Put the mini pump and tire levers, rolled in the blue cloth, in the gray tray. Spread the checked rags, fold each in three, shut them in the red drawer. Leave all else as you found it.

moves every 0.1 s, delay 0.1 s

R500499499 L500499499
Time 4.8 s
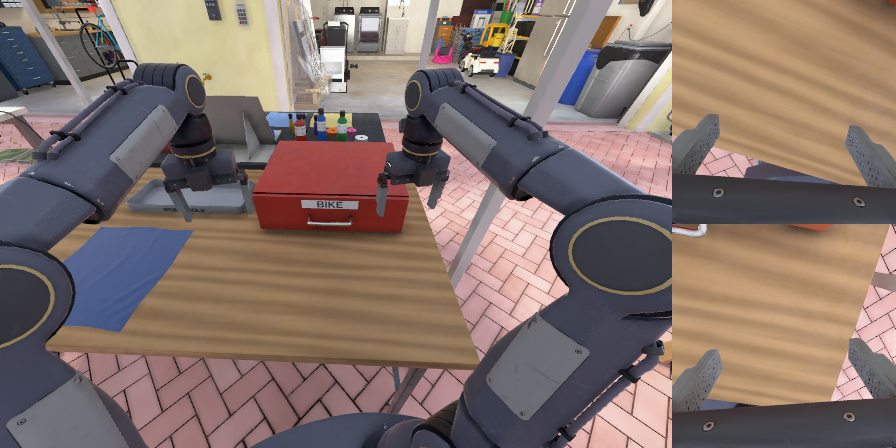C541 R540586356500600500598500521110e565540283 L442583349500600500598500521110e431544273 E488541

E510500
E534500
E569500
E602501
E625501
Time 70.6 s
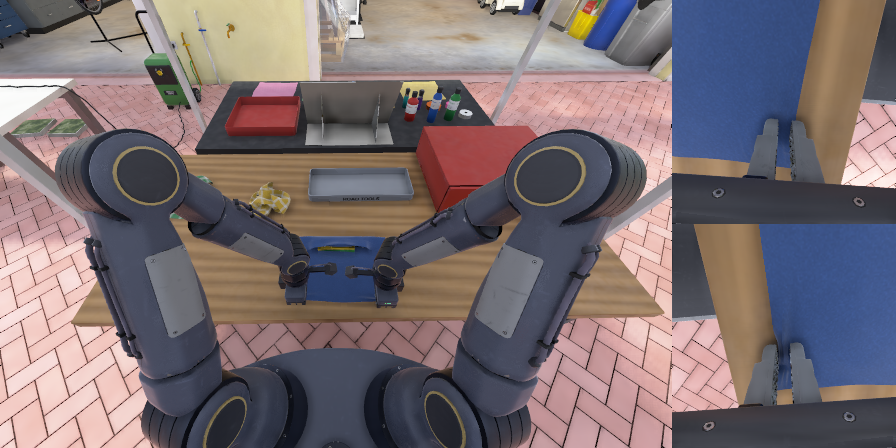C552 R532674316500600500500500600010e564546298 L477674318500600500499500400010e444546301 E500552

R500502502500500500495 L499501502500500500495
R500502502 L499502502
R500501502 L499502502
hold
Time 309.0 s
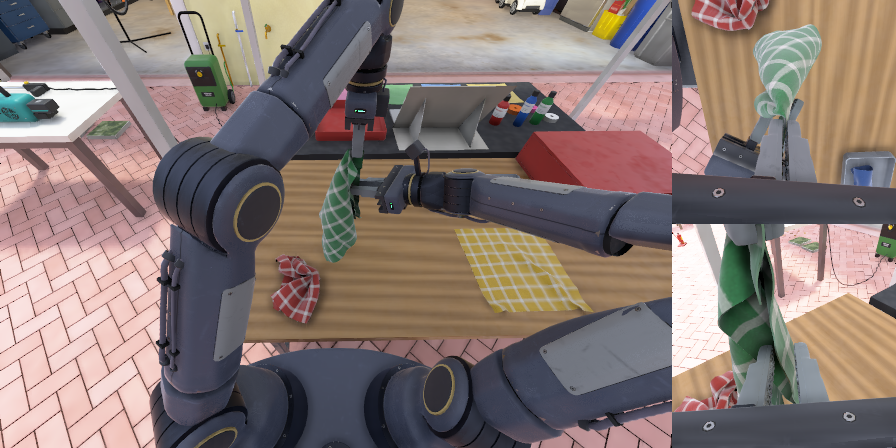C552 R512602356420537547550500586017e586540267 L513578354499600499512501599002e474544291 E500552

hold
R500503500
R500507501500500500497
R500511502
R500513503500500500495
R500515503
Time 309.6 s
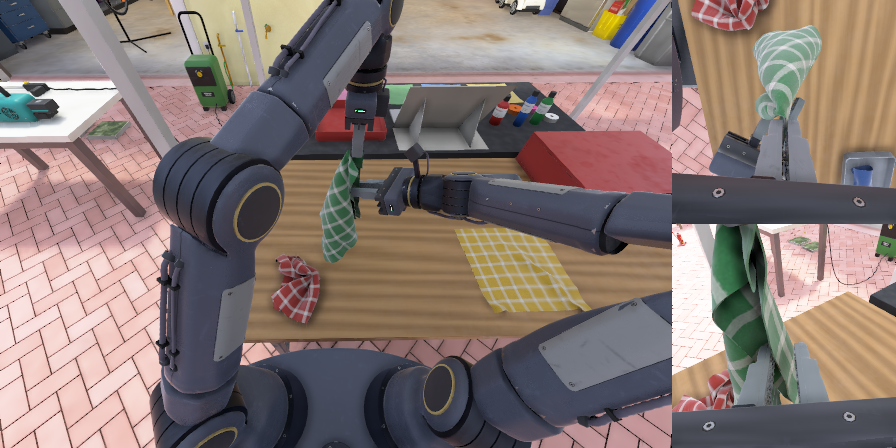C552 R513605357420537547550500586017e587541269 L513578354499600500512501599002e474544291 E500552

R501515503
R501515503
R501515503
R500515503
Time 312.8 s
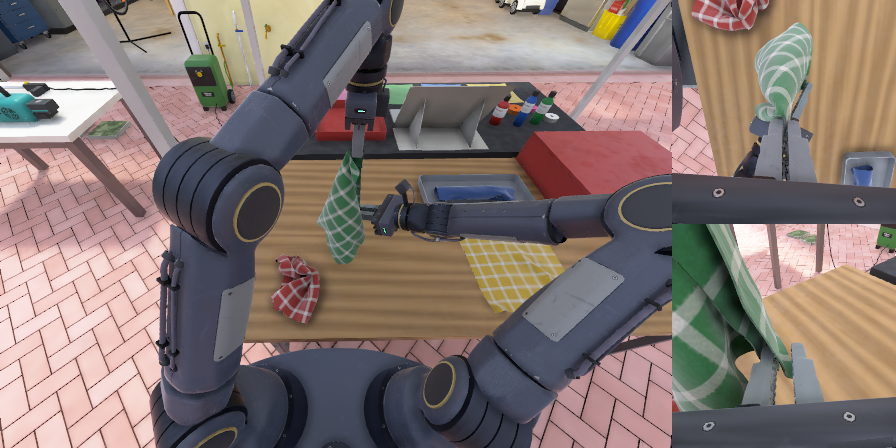C552 R515632364420537547550500586012e597557291 L513578354499600499512501599002e474544291 E500552

hold
R499499499500500500488
hold
hold
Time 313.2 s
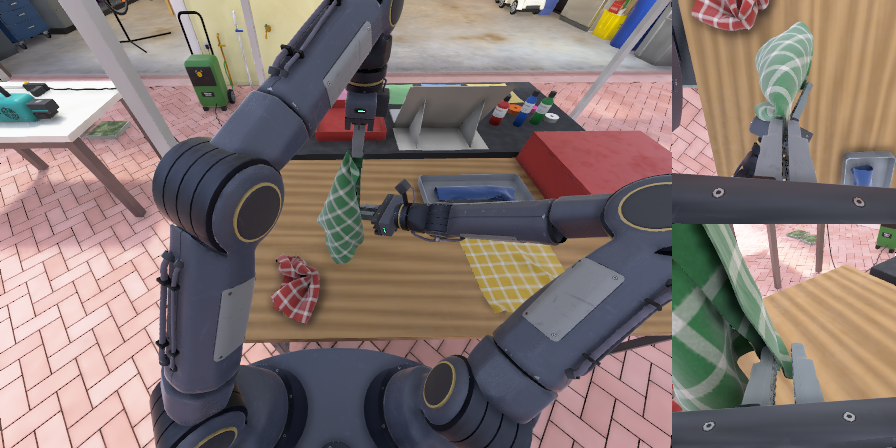C552 R515632364420537547550500586012e597557291 L513578354499600499512501599002e474544291 E500552

hold
hold
hold
hold
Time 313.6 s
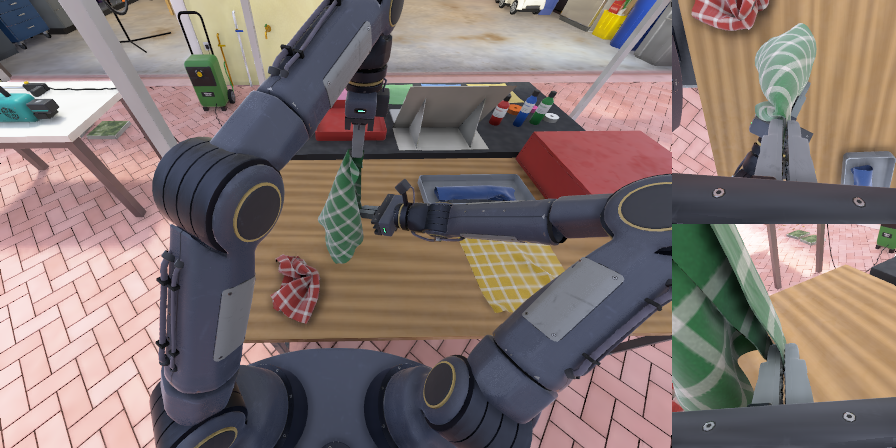C552 R515632364420537547550500586002e597557291 L513578354499600499512501599002e474544291 E500552

hold
hold
hold
hold
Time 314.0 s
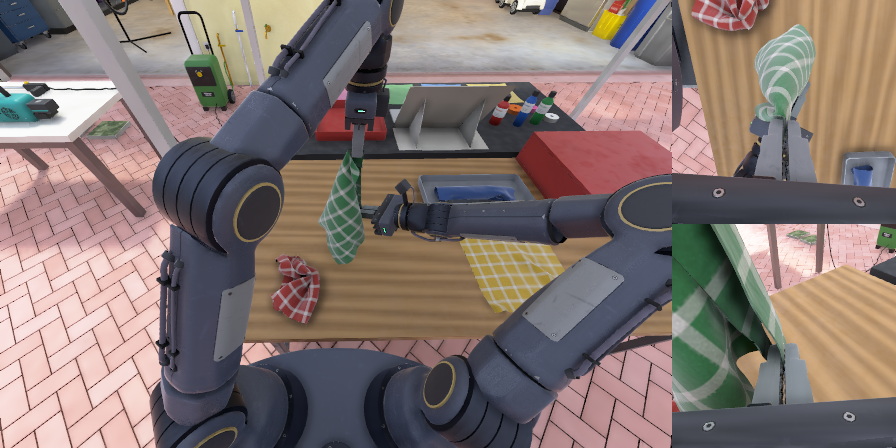C552 R515632364420537547550500586002e597557291 L513578354499600499512501599002e474544291 E500552

hold
hold
hold
R503498498499499497500 L497499498500503499500
R507496496499498494500 L494500498500506499500
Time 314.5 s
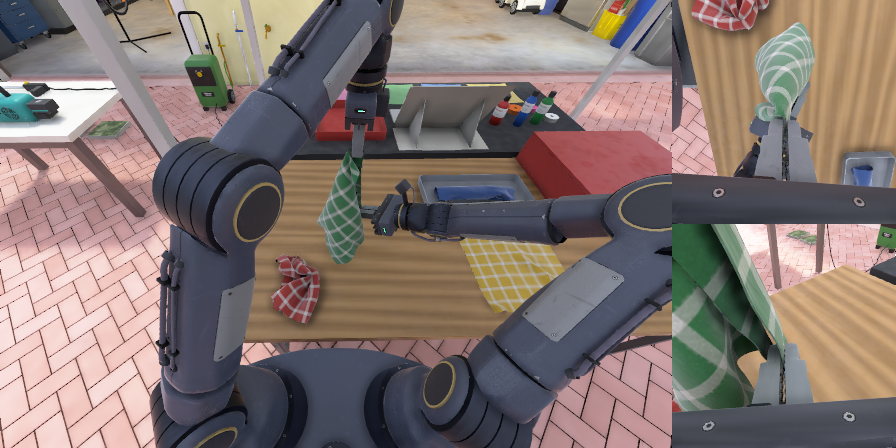C552 R515632364420537547550500586002e597557291 L513578354499600499512501599002e474544291 E500552

R510494494498497491500 L491500497500510500500
R512493492497496489500 L489500497501513500500
R514492492497495488500 L488500497500514500500
R514491493497495488500 L488500497500514500500
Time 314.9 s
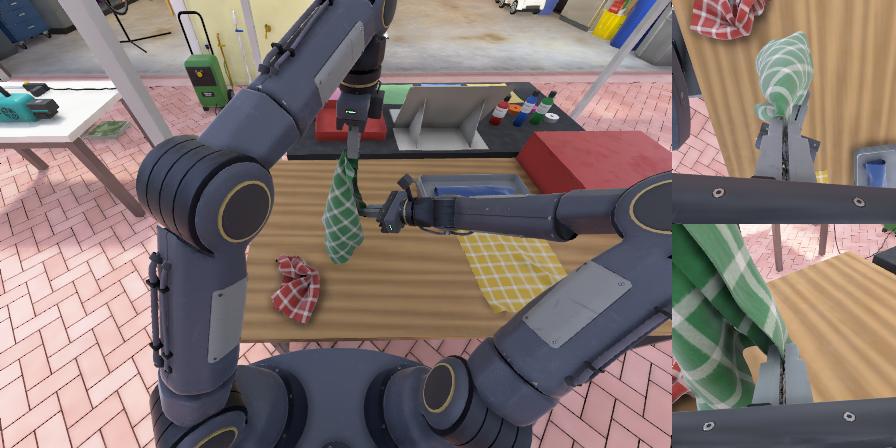C552 R519630362423547542547498588002e592550286 L510578353500600500525500597002e471542289 E500552

R514491493497495489500 L489501498500515500500
R514490493497495488500 L490502497500515499500
R513490492497495488500 L490501497500514499500
R512489493497495488500 L490501497501514500500
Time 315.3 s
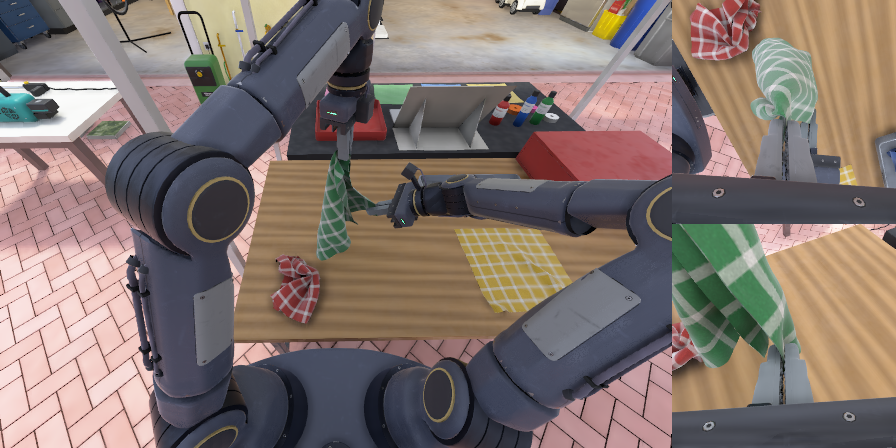C552 R525627359429561535540494592002e586543279 L506579353500600499545500589002e467541288 E500552

R513489493497495488500 L490502497501515500500
R513489493497496488500 L490503496500515500500
R513488493497496488500 L490504496500515500500
R512488493497495489500 L490504496500514500500
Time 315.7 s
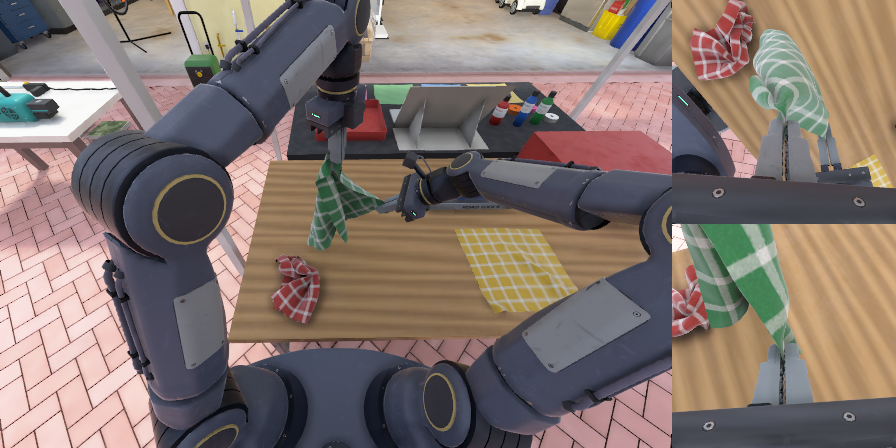C552 R531622357439574528533492594002e582540274 L502580352500600500562500578002e462539286 E500552

R513487494497495488500 L491505495500514500500
R513486494497495488500 L491506496500514500500
R512485494497495488500 L492507496500515500500
R511485494497495488500 L492507496500515500500
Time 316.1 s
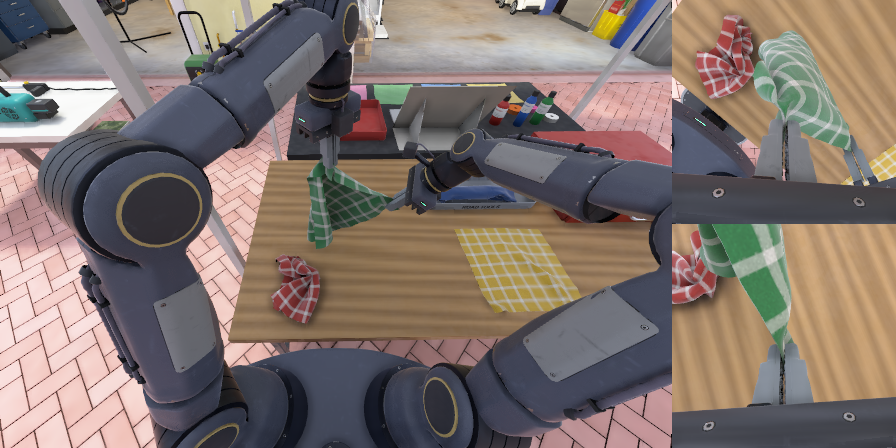C552 R536617354450584520525492596002e580538271 L499583351500600500577500564002e458538285 E500552

R509486494497495488500 L494507496500515500500
R508485494497495488500 L496507495500515500500
R507484493497495489500 L497507496500514500500
R506484493497496489500 L497507496500514500500
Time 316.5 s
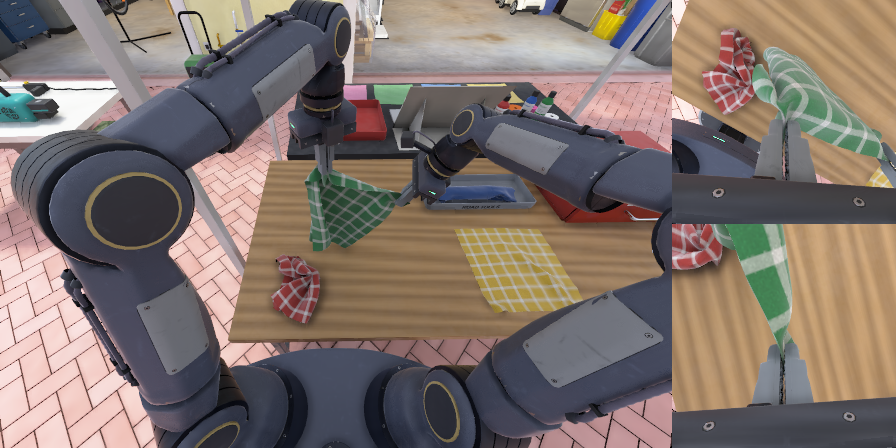C552 R541611352464592513517493598002e578537270 L496586350500600499589500546002e455537284 E500552

R506484494497496489500 L497508496500514500500
R506484494497495488500 L498509496500514500500
R506483494497495488500 L498509496500514500500
R505483493497495488500 L498509496500515500500
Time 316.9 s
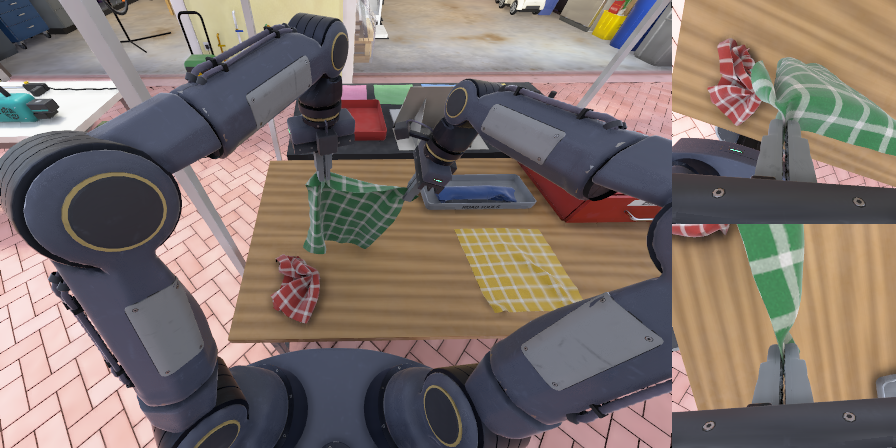C552 R544605350478597507510495599002e577537271 L495589348500600499596500528002e453537283 E500552

R505482493497495488500 L499510496500515500500
R504482494497495489500 L499510496500514500500
R503486495497496491500 L499508496500511500500
R501490496498497494500 L499505497500508500500
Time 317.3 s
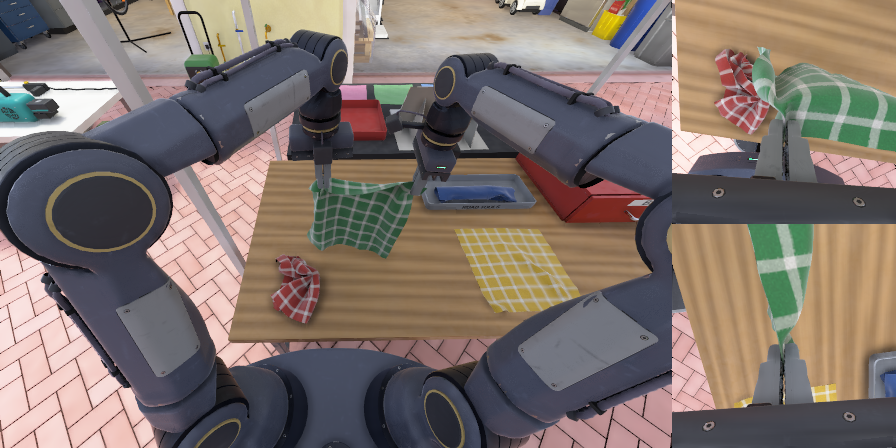C552 R546598348494600502503498600002e575537272 L495594347500600499600500507002e451536283 E500552

R501494497499499496500 L500503498
hold
R500499499500500500500
hold
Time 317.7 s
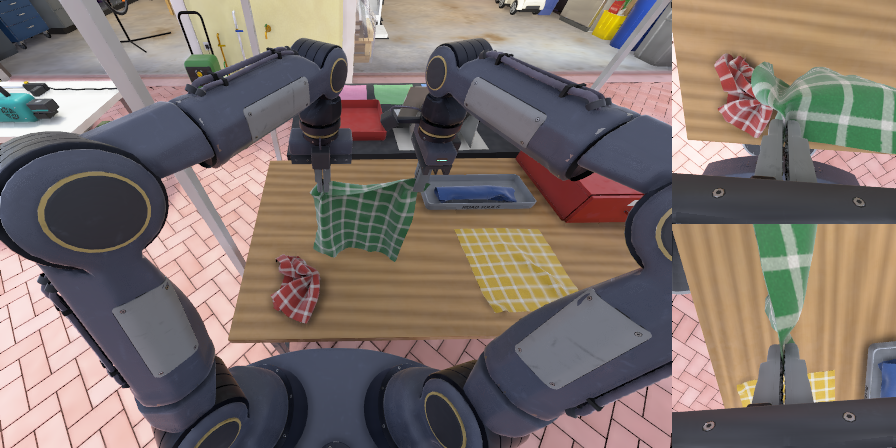C552 R546595347501600500501500600002e573537273 L495595347500600499600500500002e451536283 E500552

L499499499501501499500
hold
L499499499500500500500
hold
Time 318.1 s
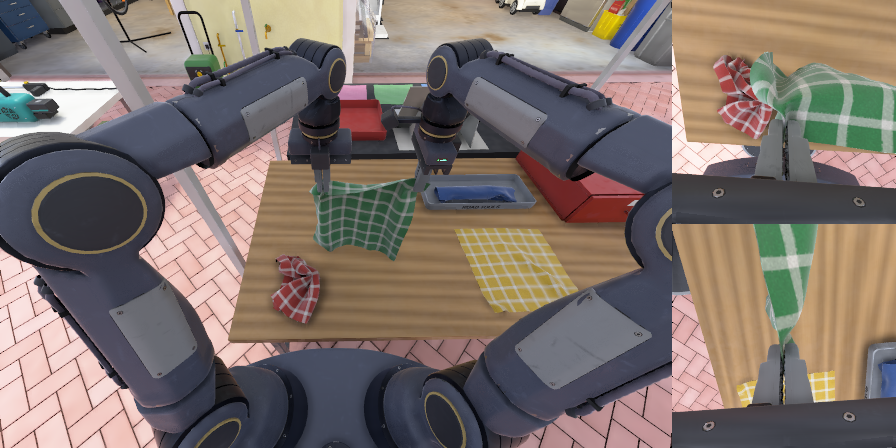C552 R546595347500600500501500600002e574537273 L495595347501600500600499500002e450536282 E500552

hold
hold
L500499498
hold
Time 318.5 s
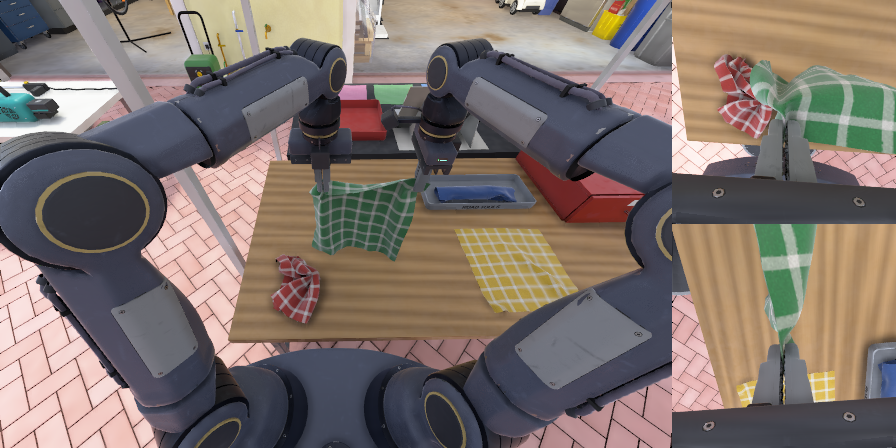C552 R546595347500600500501500600002e574537273 L495595347500600499600500500002e450536283 E500552

hold
hold
hold
B500496500
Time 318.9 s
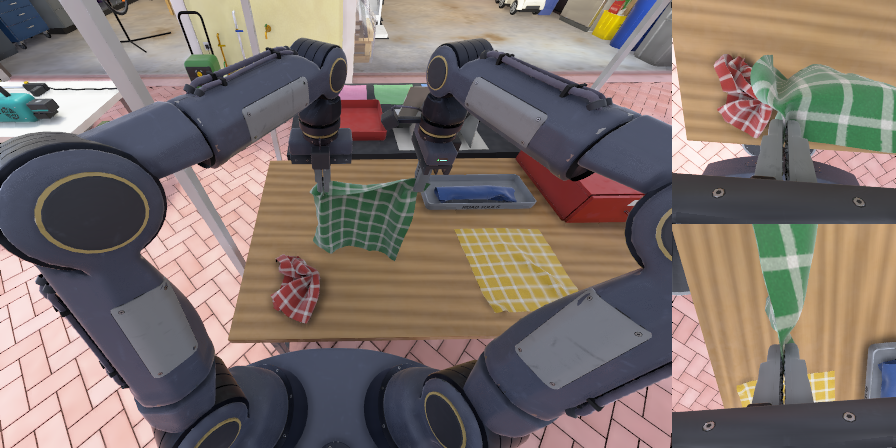C552 R546595347500600500501500600002e574537273 L495595347500600499600500500002e450536282 E500552

B500487500
B500473500
B500459501
B500448501
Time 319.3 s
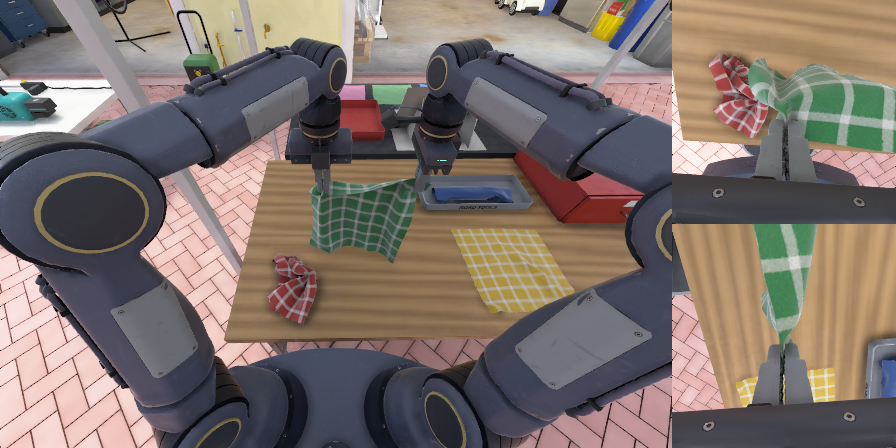C552 R547595347501600500501500600002e575537273 L495595347501600499600499500002e452536282 E500552

B500440501
B500436501
B500434501
B500434501
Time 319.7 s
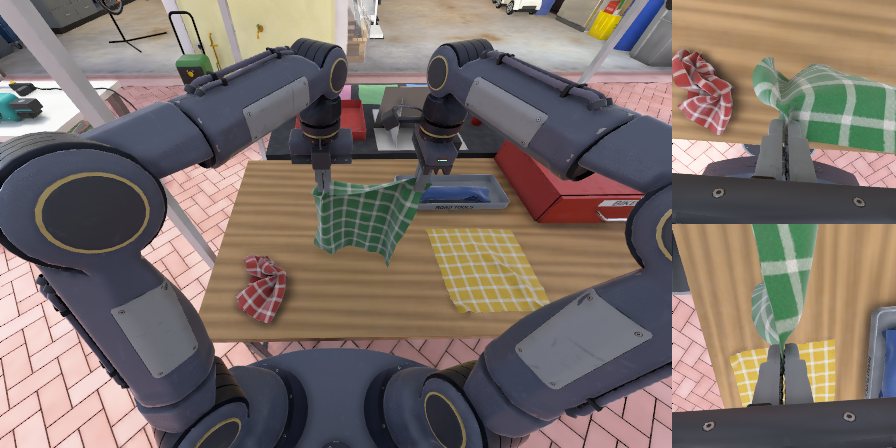C552 R546595347500600500501500600002e574537273 L495595347500600499600500500002e450536282 E500552

B501441501
B501449501
B500459500
B500472500
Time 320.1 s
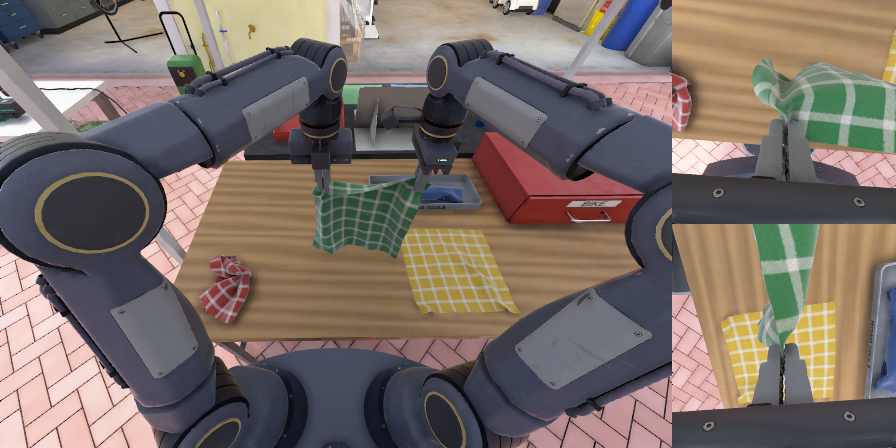C552 R546595347500600500501500600002e573537273 L495595347500600499600500500002e450536282 E500552

B500485500
hold
hold
hold
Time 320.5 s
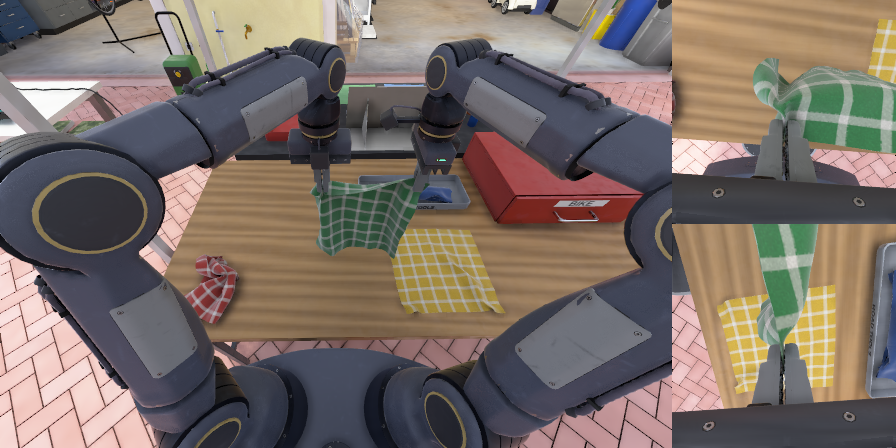C552 R546595347500600500501500600002e573537273 L494595347500600499600500500002e449536282 E500552

hold
hold
hold
hold
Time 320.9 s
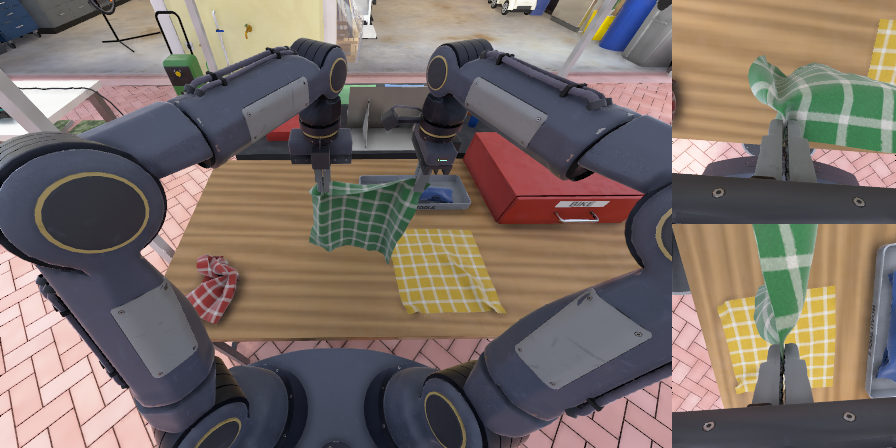C552 R546595347500600500501500600002e573537273 L495595347500600499600500500002e450536282 E500552

hold
hold
R501499499 L499499499
R502499499 L497499499
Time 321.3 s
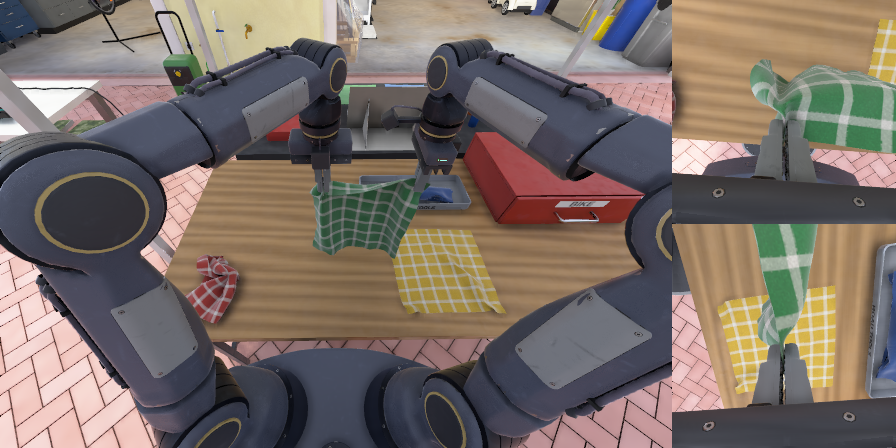C552 R546595347500600500501500600002e574537273 L495595347500600499600500500002e450536282 E500552

R503499498 L496499499
R502499498 L496500499
R502500498 L497500499
R499499499 L500499499
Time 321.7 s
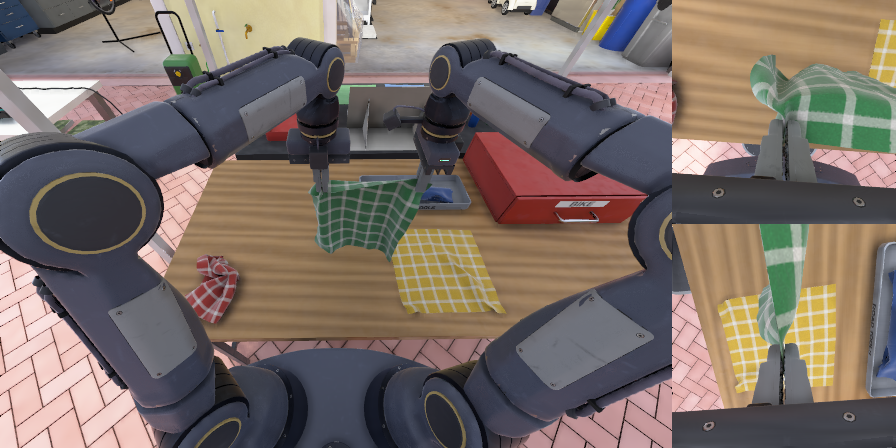C552 R547595347500600500501500600002e574537273 L494595347500600499600500500002e450536282 E500552

hold
R499499499
hold
hold
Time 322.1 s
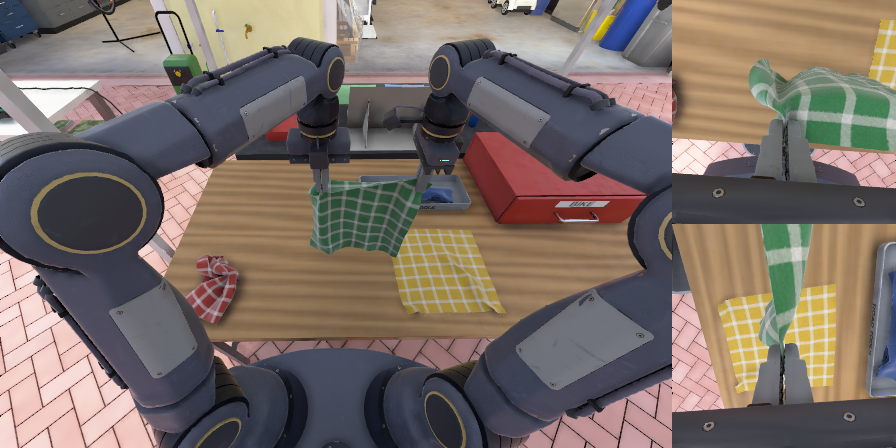C552 R547595347500600500501500600002e574537273 L494595347500600499600500500002e450536282 E500552

hold
hold
hold
hold
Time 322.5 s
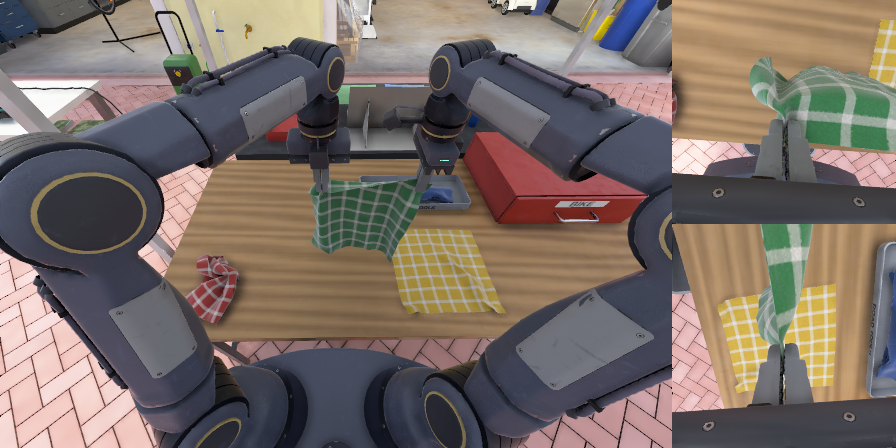C552 R547595347500600500501500600002e574537273 L494595347500600499600500500002e450536282 E500552

hold
hold
hold
hold
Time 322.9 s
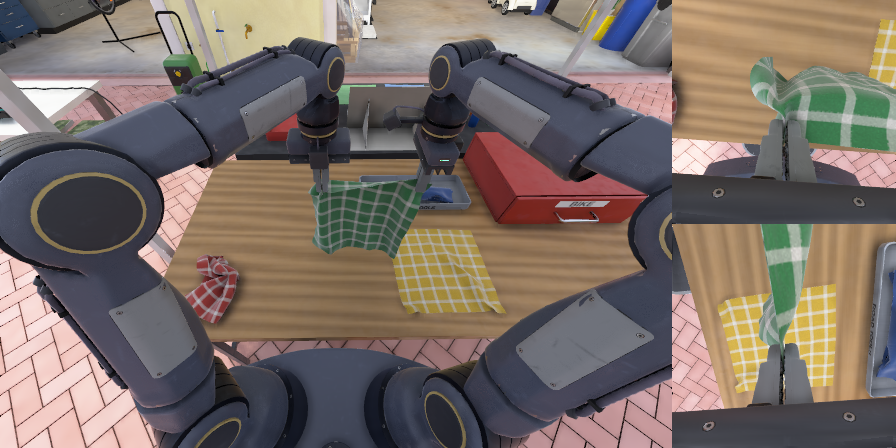C552 R547595347500600500501500600002e574537273 L494595347500600499600500500002e450536282 E500552

hold
hold
hold
hold
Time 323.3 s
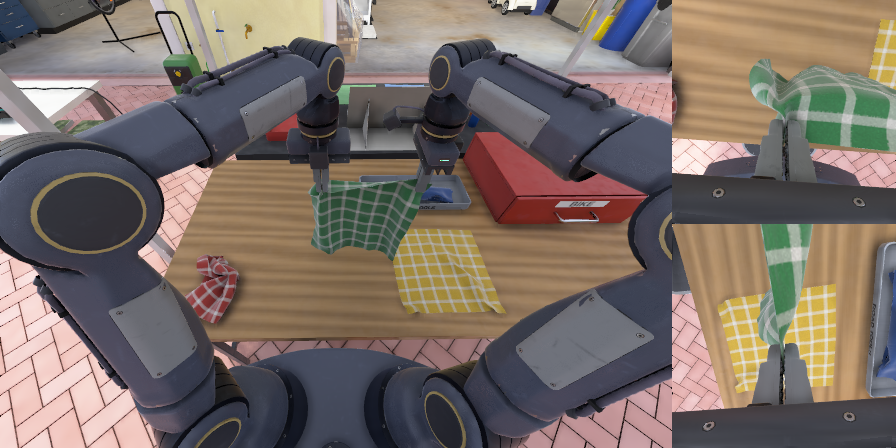C552 R547595347500600500501500600002e574537273 L494595347500600499600500500002e450536282 E500552

hold
hold
hold
hold
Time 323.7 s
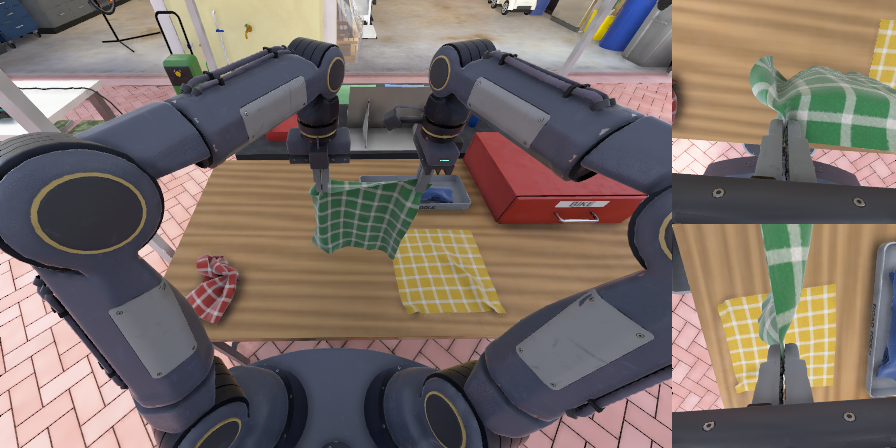C552 R547595347500600500501500600002e574537273 L494595347500600499600500500002e450536282 E500552

hold
hold
hold
hold
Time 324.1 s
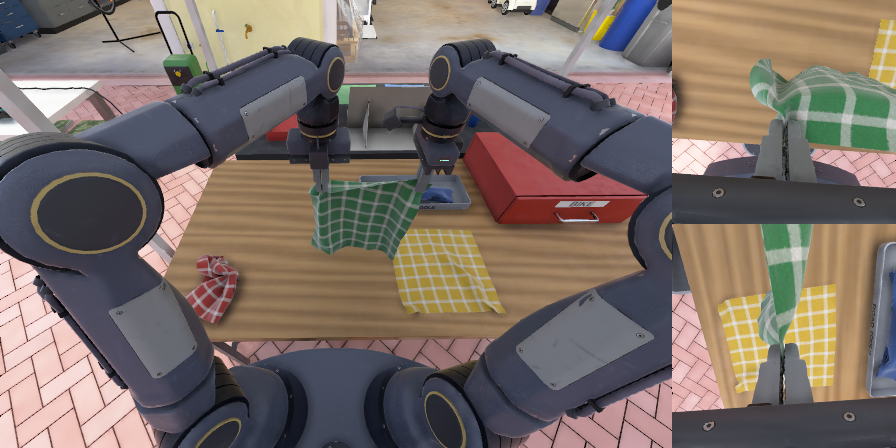C552 R547595347500600500501500600002e574537273 L494595347500600499600500500002e450536282 E500552

hold
hold
hold
R492500505 L492500505
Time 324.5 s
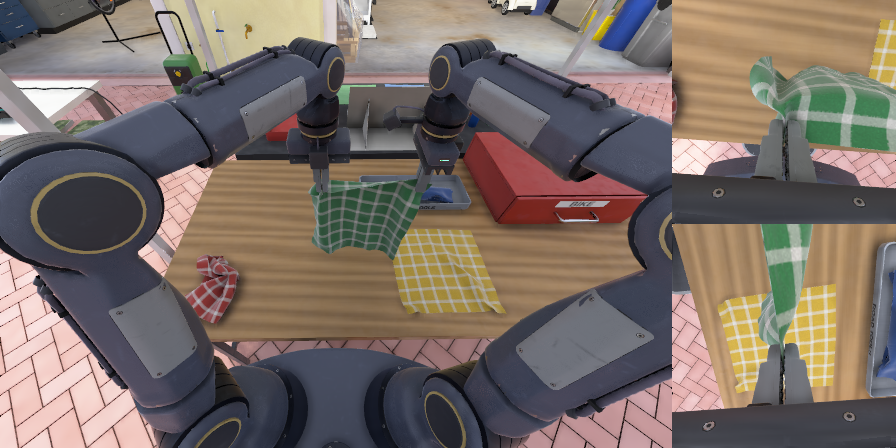C552 R547595347500600500501500600002e574537273 L494595347500600499600500500002e450536282 E500552

R484500512 L484501511500501500500
R474501519 L476502520
R471502523 L473502524501501500500
R471502525 L473502526
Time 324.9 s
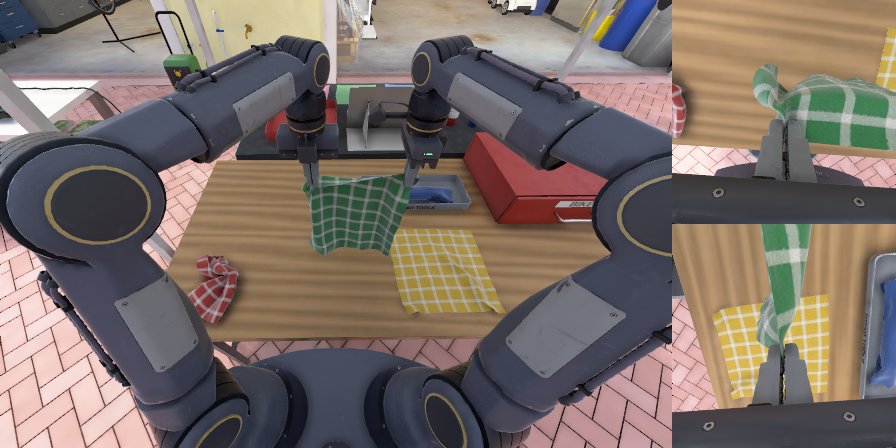C552 R540596353500600500501500600002e571538279 L488596353500600499600500499002e449537284 E500552

R474503526 L475503527
R479503527 L480503527
R484504527 L485503527
R491504527 L492503528
